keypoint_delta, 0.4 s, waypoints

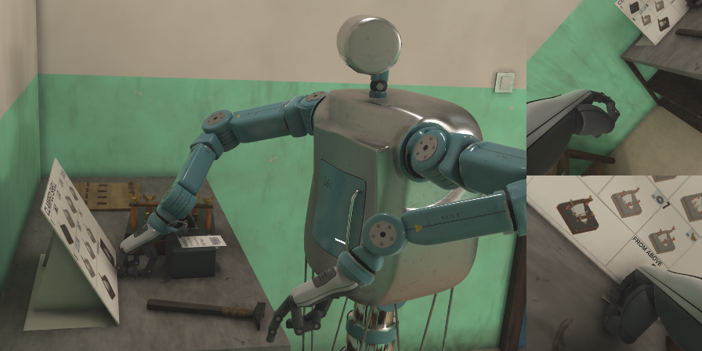R -280 700 1561, 0 100 -1, -98 0 -21, 0, tips 18 35 106, 19 54 107, 7 44 63. L 109 547 1004, 0 100 0, 99 0 11, 0, tips 33 -78 95, 29 -110 121, 5 -40 64. Base. Camera 1535, 2 26 97, 100 -6 0

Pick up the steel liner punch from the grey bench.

R499492500501500499501500499t501511495i501490495m500501500 L500500500t500500500i500500500m500500500 B500500500
